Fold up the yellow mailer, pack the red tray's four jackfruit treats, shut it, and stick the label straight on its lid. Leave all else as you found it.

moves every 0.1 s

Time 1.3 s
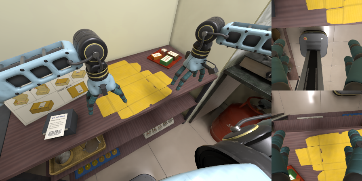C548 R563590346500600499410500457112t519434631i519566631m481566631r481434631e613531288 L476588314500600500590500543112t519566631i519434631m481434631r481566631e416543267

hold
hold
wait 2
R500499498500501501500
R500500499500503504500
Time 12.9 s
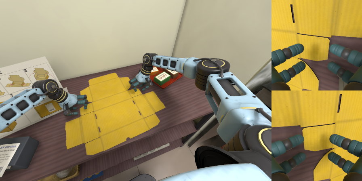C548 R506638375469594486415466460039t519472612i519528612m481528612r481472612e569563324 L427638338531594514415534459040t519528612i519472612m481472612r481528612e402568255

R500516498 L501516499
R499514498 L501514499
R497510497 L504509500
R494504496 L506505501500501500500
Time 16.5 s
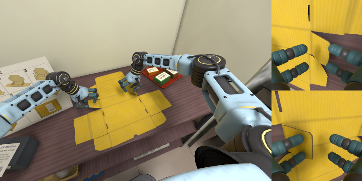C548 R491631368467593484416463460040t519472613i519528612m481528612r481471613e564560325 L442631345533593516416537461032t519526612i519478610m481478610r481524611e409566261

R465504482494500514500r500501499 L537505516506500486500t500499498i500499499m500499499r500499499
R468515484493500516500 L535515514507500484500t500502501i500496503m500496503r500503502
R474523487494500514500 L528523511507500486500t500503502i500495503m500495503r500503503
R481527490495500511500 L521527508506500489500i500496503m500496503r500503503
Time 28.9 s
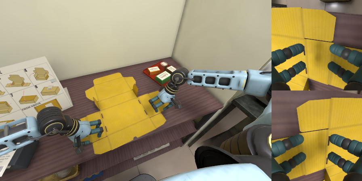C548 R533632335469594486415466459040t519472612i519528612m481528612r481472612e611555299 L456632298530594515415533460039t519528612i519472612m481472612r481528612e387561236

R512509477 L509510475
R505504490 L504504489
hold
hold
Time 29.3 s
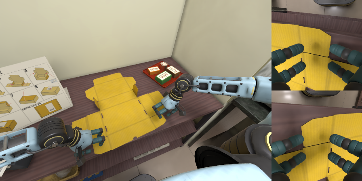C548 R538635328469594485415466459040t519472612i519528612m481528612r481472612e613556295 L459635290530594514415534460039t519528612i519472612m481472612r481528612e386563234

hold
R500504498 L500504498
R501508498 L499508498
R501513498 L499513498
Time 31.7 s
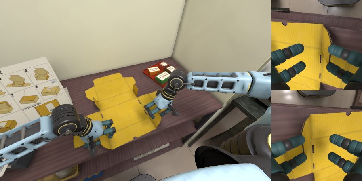C548 R526626322470594486415467459037t519474610i519528612m481528612r481474610e610555300 L471626296529595514414532460037t519525609i519472612m481472612r481525609e394577243

R478497488t500498502r500498502e489497513 L522498509t500503502r500502502e524535507
R491501494t500497503r500497503 L510501503t500504503r500503503e513523499
R506505501 L495505496t500505504r500504504
R519509507t500495504r500496504 L482509490t500505504
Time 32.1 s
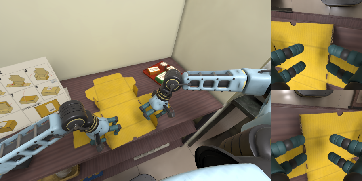C548 R522624320470594486415467459037t519475610i519528612m481528612r481475610e608554302 L475624298530594514415533460037t519525610i519472612m481472612r481525609e399585244

R525512510r500495504 L475513487t500506505r500505505
R528514512t500494504 L472515486r500505505
R528515512t500494504r500495504 L473516486t500506504r500505504
R525520510r500496503 L477520488r500503503
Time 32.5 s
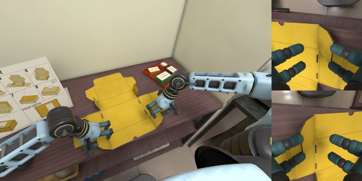C547 R529627324470594486415466459040t519472612i519528612m481528612r481472613e612555298 L467627295530594514415533460041t519529613i519472612m481472612r481529613e394585235

R521523508 L480523489
R517524506t500501499r500501499 L483524490t500499499r500499499
R513523505t500502498r500502498 L486524492t500498498r500498498
R509517503 L491517495t500498498
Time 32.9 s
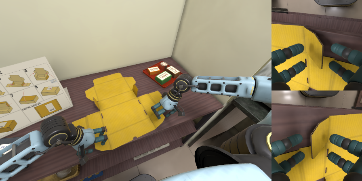C548 R536635327469594485415465460041t519470614i519528612m481528612r481470614e613556295 L461635291531594514415534460042t519530614i519472612m481472612r481530614e391585227

Rt500501499 L494510497
Rr500501499 Lr500499499
hold
hold
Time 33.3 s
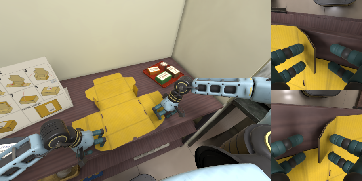C548 R538637327469594485415466459040t519471613i519528612m481528612r481472612e613556295 L459638290530594514415534460040t519528613i519472612m481472612r481528612e391586226

hold
R494501496 L505501501
R488502494 L510502504
R483504491 L514503506
R482502491 L516502507
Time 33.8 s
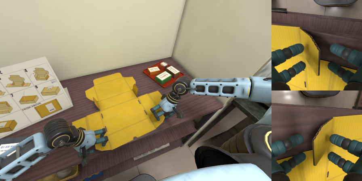C548 R536638326469594485415466460040t519471613i519528612m481528612r481472612e612556297 L461638291530594514415534460040t519528613i519472612m481472612r481528612e392587228

R481494490 L517494507
R480484490 L519484508
R475477488500500501500 L524477510501500499500
R470476485499500503500 L529477512502500497500
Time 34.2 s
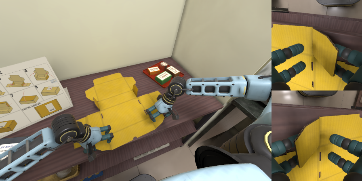C548 R530636323469594485415466459040t519471613i519528612m481528612r481472612e610556300 L467636294530594514415533460040t519528613i519472612m481472612r481528612e396588234

R466482483497500506500 L534483515503500494500
R463490481495500510500 L536491516505500490500
R464502482494500513500e488501514 L536502516507500486500e513512507
R465513483493500516500 L534513515508500484500
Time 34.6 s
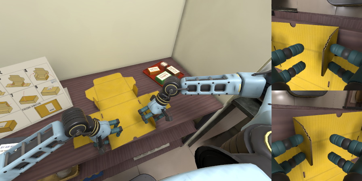C548 R519631318463591482418459461040t519471613i519528612m481528612r481472612e607556303 L477631299536592517417540461040t519528613i519472612m481472612r481528612e401590239

R472522486494500515500 L527522512507500485500
R480525489495500512500 L520525508506500488500
R491512494498500506500 L509512503503500494500
R501494499500500500500 L499495498500500500500
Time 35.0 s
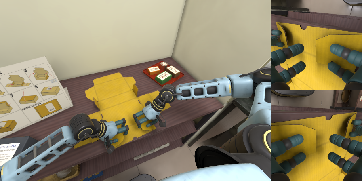C548 R510637314450583476425444464040t519472613i519528612m481528612r481472612e603558307 L487637303550583523425555464040t519528612i519472612m481472612r481528612e404595238

R511479504503501494500 L489479494498500507500
R518473507505500489500t500500499 L481474490495500511500
R523475510507500486500 L476475488494500514500
R525477512507500484500 L473477487493500515500
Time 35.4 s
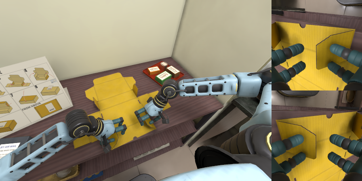C548 R514630316457588480421452462039t519472612i519528612m481528612r481472612e606556304 L482630301543588520420547462040t519528612i519472612m481472612r481528612e401591240

R525478511506500486500 L474478487494500513500
R521478510505500489500t500493506i500508506m500508506r500492506 L476479489495500510500
R514478509504500491500t500484516i500520519m500520519r500480519 L473483493
R505480508504500492500t500477518i500526518m500526518r500474518 L467489498
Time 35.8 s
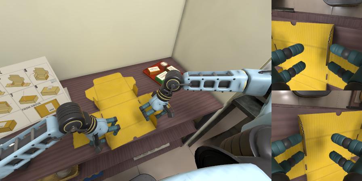C548 R521624320469594485415466460052t519466618i519534618m481534618r481466619e608554302 L474624298532594515415535460040t519528612i519472612m481472612r481528612e398586241

R492484511505500490500 L457494502
R480489514505500489500i500511504r500489504 L448498506
R470495516506500488500t500494501e457488539 L443501508
R465499517506500488500t500497501 L441505510
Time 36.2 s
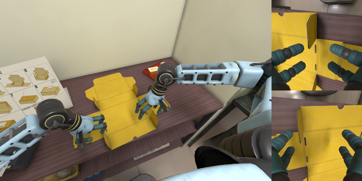C548 R519620324478597489412476458089t519449631i519554631m481554631r481446631e601552309 L461623299531594514415534460040t519528612i519472612m481472612r481528612e392583234

R462503516506500488500 L442508511
R462504517506500488500 L443511512
R462507516506500488500 L444515512
R465510516506500489500 L447519512e495494491
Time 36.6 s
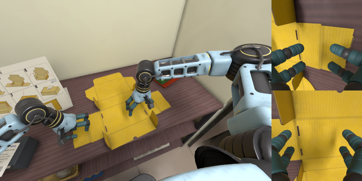C548 R506621330493600496410492457093t519446631i519555631m481555631r481445631e584548320 L441626303531594514415534460040t519528612i519472612m481472612r481528612e389580227

R469517516 L458525510
R474523515503500496500 L470527506
R481526513 L485522503
R487525511
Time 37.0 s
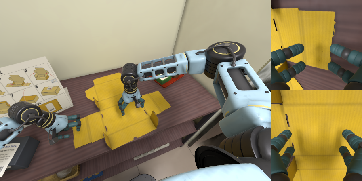C548 R497627335501600500410500457093t519446631i519555631m481555631r481445631e570550325 L430634305532594514415535460040t519528612i519472612m481472612r481528612e389580225

R493522507 L499504500
R497518503
R500517500
R500517499
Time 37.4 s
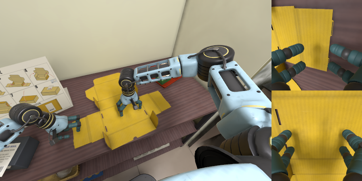C548 R495634337501600500410500457093t519446631i519555631m481555631r481445631e566553326 L429635306531594514415534460040t519528612i519472612m481472612r481528612e389581225

R500519499
R500519499
R501517499
R501515499
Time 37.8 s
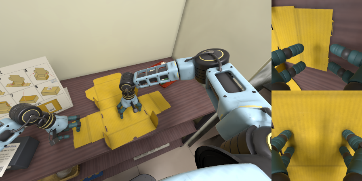C548 R495640337500600500410500457093t519445631i519555631m481555631r481445631e565556326 L429635306531594514415534460040t519528612i519472612m481472612r481528612e389581225

hold
hold
R502511500
Rr500501500
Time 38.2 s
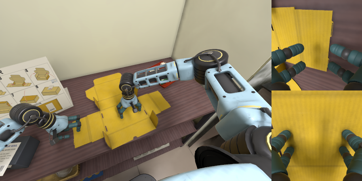C547 R495640338500600500410500457093t518445631i519554631m481554631r481445631e565556327 L429635306531594515415534460040t519528612i519472612m481472612r481528612e388581226

Rm500500501
Ri500500501r500502501
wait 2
Ri500501501 L501500502
Rt500502501 L501500503
hold
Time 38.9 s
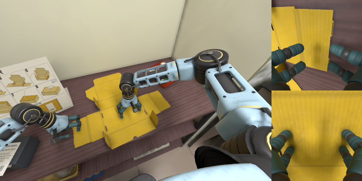C547 R495640338500600500410500457093t519445631i519554631m481554631r481445631e565556327 L429635307531594515415534460040t519528612i519472612m481472612r481528612e389581227

Rm500501500
hold
Rr500502500
Rt500502500
L500502500
Rr500502501 L500506500
L499510500
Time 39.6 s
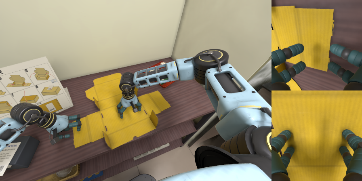C547 R495640338500600500410500457093t519446631i519555631m481555631r481445631e565556327 L429636307531594515415534460040t519528612i519472612m481472612r481528612e389581227

L499514500
L500515501
Rt500502501r500503501 L500515501
Rm500499500 L502512502
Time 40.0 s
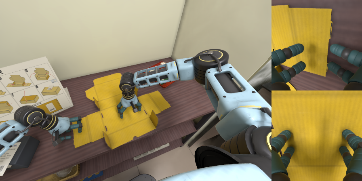C547 R495640338500600500410500457093t519445631i519555631m481555631r481445631e565556327 L429640307531594514415534460040t519528612i519472612m481472612r481528612e389583227

L505508503
Ri500500499 L508504504
L510502505
L509500504
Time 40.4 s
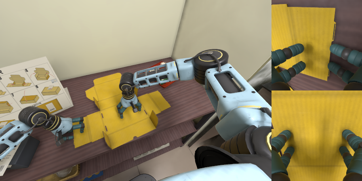C547 R495640338500600500410500457093t519445631i519555631m481555631r481445631e565556327 L431642308531594514415534460040t519528612i519472612m481472612r481528612e390584228

L506498503
Ri500500501 L506494503500500500500
Rm500500501 L506488504
Rr500504501 L509480505
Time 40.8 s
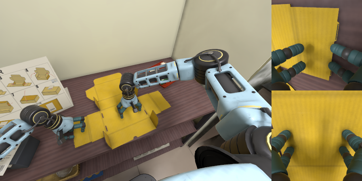C547 R495640338500600500410500457093t519445631i519554630m481554631r481445631e565556327 L432641308530594514415534460041t519529613i519472612m481472612r481529613e391583229

Rt500503501 L512474506t500499499
L517473508r500498498
Rr500505501 L522474510t500498498
Rt500504501 L526477513r500497498
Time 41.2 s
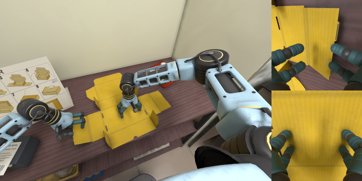C547 R495640338500600500410500457093t519444631i519554631m481554631r481444631e566557327 L434632310530594514415533459041t519529613i519472612m481472612r481530614e391581232

Rm500501500 L530482515t500498498r500497498
Ri500502500r500506501 L532488515t500498499r500498498
Rt500505501 L531494515
Ri500501501m500501500 L526499513t500501501r500501501
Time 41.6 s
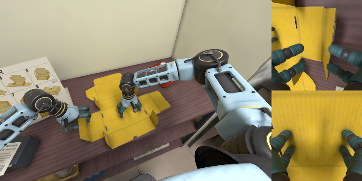C547 R495640339500600500410500457093t519445631i519554631m481554631r481445631e565557328 L441626313529595514415533459037t519526610i519472612m481472612r481526610e393581238

Lt500503502
L509504505t500504503r500503503
Rm500499501 Lt500505504r500504504
Ri500499501
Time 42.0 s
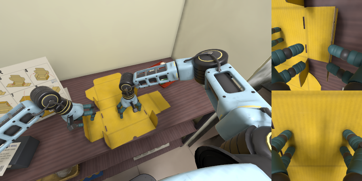C547 R495640338500600500410500457093t519446631i519556631m481556631r481447631e564556327 L446625315530594514415533459037t519525610i519472612m481472612r481525610e394581241

Rt500502501r500503501 Lt500506504r500505504
Lt500506504r500505504
Ri500498500m500498500 Lt500507504r500505504
Lt500507504r500506504
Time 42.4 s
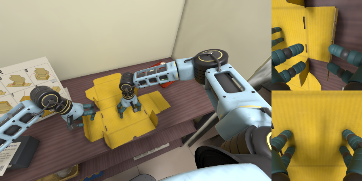C547 R494640338500600500410500457093t519446631i519555631m481555631r481446631e564556327 L446625315530594514415533460038t519526611i519472612m481472612r481526611e394581241

Lt500507504r500506504
Lt500507504r500506504
Lt500507504
L497508499t500507504
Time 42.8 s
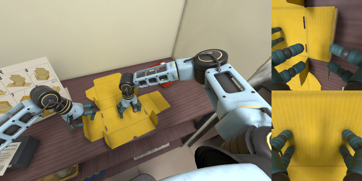C547 R494640338500600500410500457093t519446631i519555631m481555631r481446631e564556327 L446624315530594514415533459039t519527612i519472612m481472612r481527612e394581241

Ri500498501m500498501 L490510496t500507504r500506504
L482513492
Rr500503501 L477516490t500507503
L474518489
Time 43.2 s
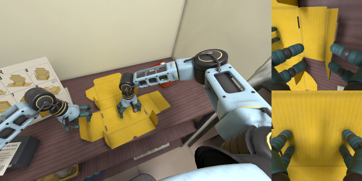C547 R495640338500600500410500457093t519445631i519555631m481555631r481446631e564556327 L441625313529595514415532459041t519529613i519472612m481472612r481530614e392580238

Ri500498501 L474517488r500504502
L477517490r500502501
L482519492t500502500
Rr500504501 L491520496501500498500t500498498r500497498
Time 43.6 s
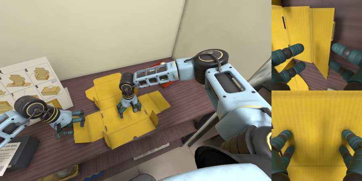C547 R495640338500600500410500457093t519445631i519555631m481555631r481445631e565556327 L433631309531594514415534460044t519532616i519472612m481472612r481532615e390581230

L504519502501500497500t500496497r500497497
L514517507503500494500r500497497
L519514510505500491500
L522508511505500490500
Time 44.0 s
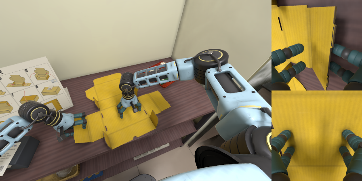C547 R495640338500600500410500457093t519445631i519555631m481555631r481445631e565556327 L435636310534593516416538460040t519529613i519472612m481472612r481529613e391584230

L524498512504500492500
Ri500498501r500504500 L527486512501500498500
L529476514497500507500
L531471515494500514500
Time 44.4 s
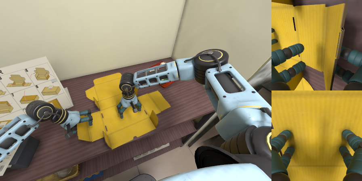C547 R495640338500600500410500457093t519445631i519555631m481555631r481446631e565556327 L444634314540590519419544462040t519528613i519472612m481472612r481528612e393585233

L533470516492500517500
Rt499504501 L535472517492500517500
L537476518493500514500
Rr500502501 L539481519495500511500
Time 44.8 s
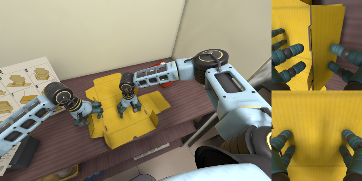C547 R495640338500600500410500457093t519445631i519555631m481555631r481447631e565556327 L454625319524597511413526459040t519529613i519472612m481472612r481528613e401581249

L541486519497500508500
L540490519499500503500
L537493518501500497500
Rr500501501 L532495516504500491500
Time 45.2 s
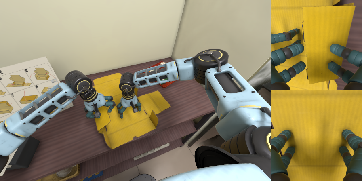C547 R494640338500600500410500457093t518445631i519555631m481555631r481447631e564556327 L466621325518598508411520458040t519528613i519472612m481472612r481528612e410578260

L527497513507500485500
Rm500498500 L522499511509500482500
L518501509509500481500
L514502507508500484500
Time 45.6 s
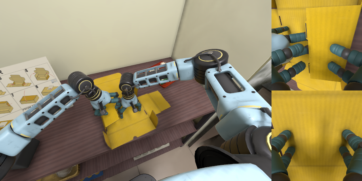C547 R495640338500600500410500457093t518445631i519555631m481554631r481447631e564556327 L474620329534593516416538461040t519528612i519472612m481472612r481528612e412581259

Rt500504500r500500501
hold
hold
Rr500499500
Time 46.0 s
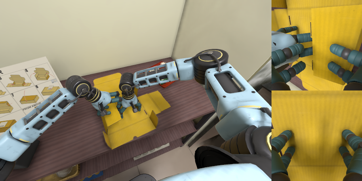C547 R494640338500600500410500457091t518447631i519554631m481554631r481446631e564556327 L476620330542588520420547462040t519528612i519472612m481472612r481528612e411584257

hold
Rt500501501
hold
L500502500
Rt500501501m500499501
Rt500500501 L501503500
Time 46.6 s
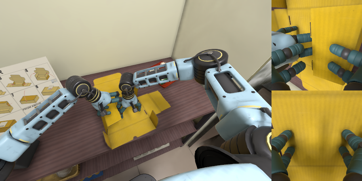C547 R494640338500600500410500457091t518447631i519554631m481554631r481446631e564556327 L476620330542588520420547462039t519528612i519472612m481472612r481528612e411584257

Rr500499500
Lt500501500
hold
Rt500499500
Rm500500501 L499499500r500501501
